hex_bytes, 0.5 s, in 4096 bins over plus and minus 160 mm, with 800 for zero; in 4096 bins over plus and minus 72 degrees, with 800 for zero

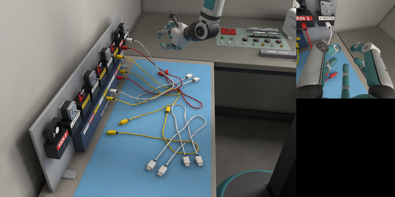R 76 520 1170, -56 45 70, 80 51 32, 49, tips 0 -32 147, 31 -10 147, 19 26 147, -19 26 147, -31 -10 147. Camera 688, -1 59 81, 100 1 0

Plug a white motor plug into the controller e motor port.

6C7A755B250F9468FBB0C800800800800800800800800800800800800800800800
